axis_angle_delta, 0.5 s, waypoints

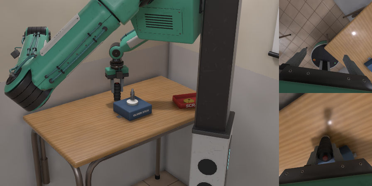R 430 -480 77, 0 1 -100, -77 -64 -1, 37. L 493 89 294, 0 0 -100, 0 -100 0, 110. Base. Camera -243 1207 869, 28 -87 -41, -95 -31 1

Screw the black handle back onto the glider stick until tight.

right position: 0.0 0.0 1.2; rotation: -0.19 -0.98 -0.03 0.4; gripper: 0.0
left position: 0.0 0.0 0.0; rotation: -0.99 0.14 -0.03 0.1
base: 0.0 0.0 0.0
